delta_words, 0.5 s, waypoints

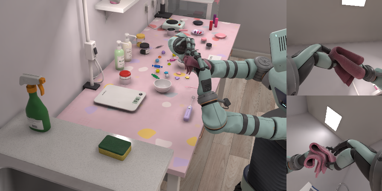R 162 515 1000, -6 28 -96, 11 -95 -29, 34, tips 13 16 104, 18 63 105, 4 62 106. L 178 520 966, -37 -14 92, 4 99 17, 20, tips 14 -41 101, 19 -58 107, 3 -89 105. Camera 917, 0 56 83, 100 -1 0

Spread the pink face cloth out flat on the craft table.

R left 4 up 6 away 12 close 13t500505500i500494500m500493500 L close 15t500496499i500509498m500500500
